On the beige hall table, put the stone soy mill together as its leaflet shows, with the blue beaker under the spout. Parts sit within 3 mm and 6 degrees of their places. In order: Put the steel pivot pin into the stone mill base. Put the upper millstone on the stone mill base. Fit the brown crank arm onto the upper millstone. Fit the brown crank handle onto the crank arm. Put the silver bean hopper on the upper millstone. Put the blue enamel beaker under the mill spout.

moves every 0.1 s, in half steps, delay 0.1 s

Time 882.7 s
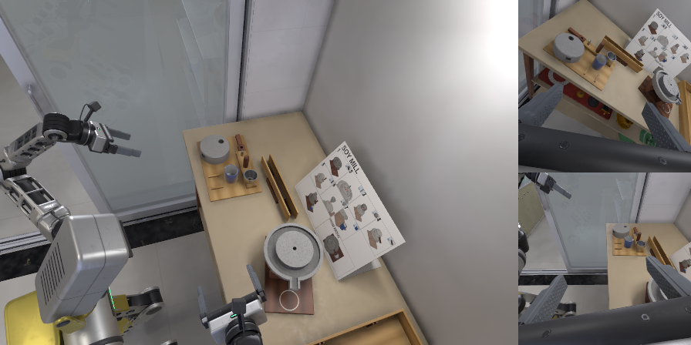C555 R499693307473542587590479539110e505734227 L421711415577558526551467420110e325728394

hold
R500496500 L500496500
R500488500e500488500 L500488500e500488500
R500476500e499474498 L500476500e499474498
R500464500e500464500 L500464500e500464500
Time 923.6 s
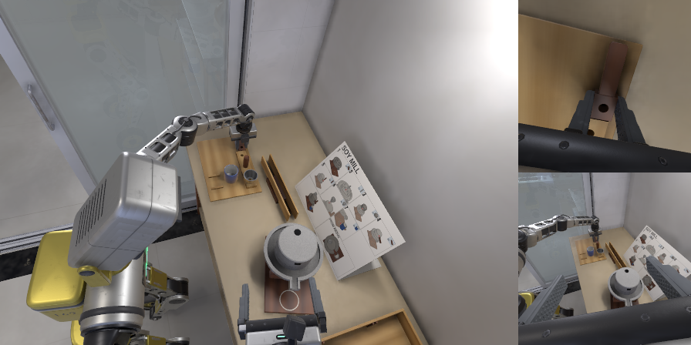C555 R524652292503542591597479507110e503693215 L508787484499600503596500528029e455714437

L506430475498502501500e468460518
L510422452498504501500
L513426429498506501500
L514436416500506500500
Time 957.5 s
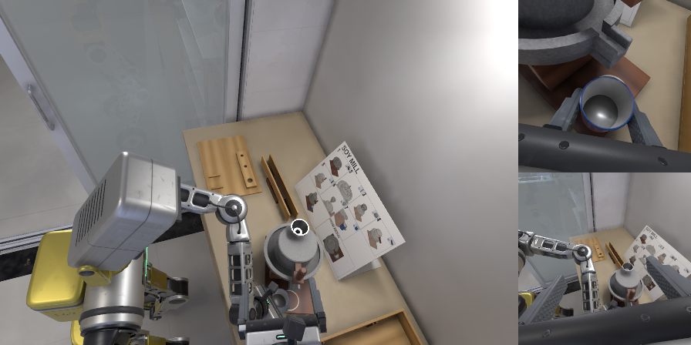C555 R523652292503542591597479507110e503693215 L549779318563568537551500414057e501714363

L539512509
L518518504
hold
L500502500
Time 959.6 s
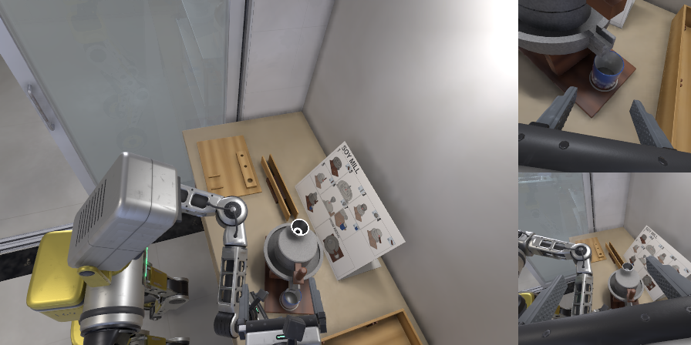C555 R523651292503542591597479507110e503693215 L538766309563568537551500414074e501708357

hold
hold
hold
hold
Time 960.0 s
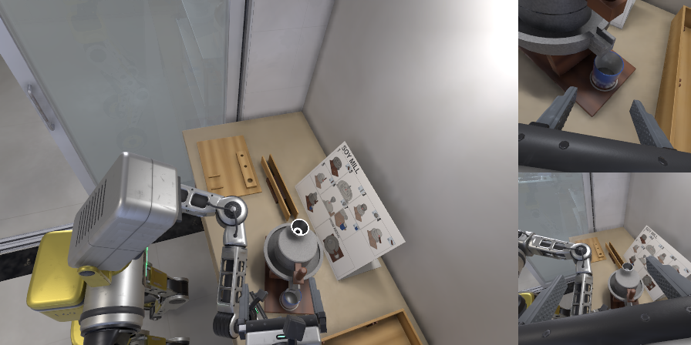C555 R523651292503542591597479507110e504693215 L538766309563568537551500414074e501708357

hold
hold
hold
hold
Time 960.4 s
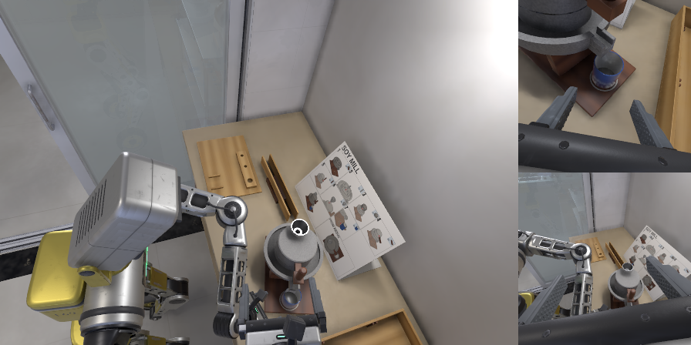C555 R523651292503542591597479507110e504693215 L538766309563568537551500414074e501708357

done
